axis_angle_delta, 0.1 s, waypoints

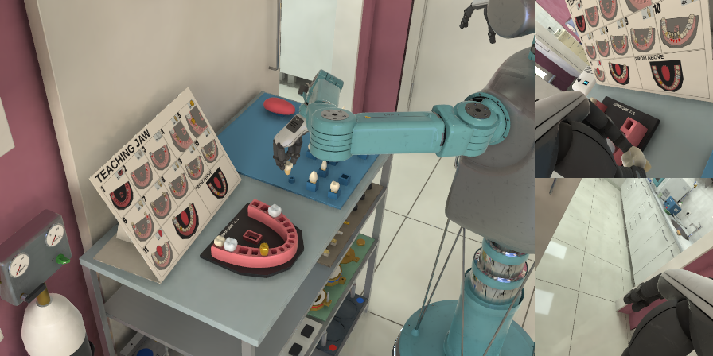R 400 -330 272, 0 0 -100, 98 -20 0, 96, tips 15 -12 123, 21 106 124, 4 106 125. L 452 403 123, 0 -1 -100, -8 -100 1, 10, tips 15 -29 124, 15 -63 126, 7 -44 66. Base. Camera -481 1337 1133, 57 -53 -63, -68 -74 1

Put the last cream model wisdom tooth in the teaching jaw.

right position: 0.0 0.0 0.0; rotation: -0.04 0.20 0.98 0.2
left position: -0.1 10.1 -0.2; rotation: 0.02 -0.02 1.00 19.3; gripper: 0.0; thumb: 0.0 -0.8 -0.2; index: 0.1 0.8 -0.2; middle: 0.0 0.0 0.0
base: 0.0 0.0 0.0
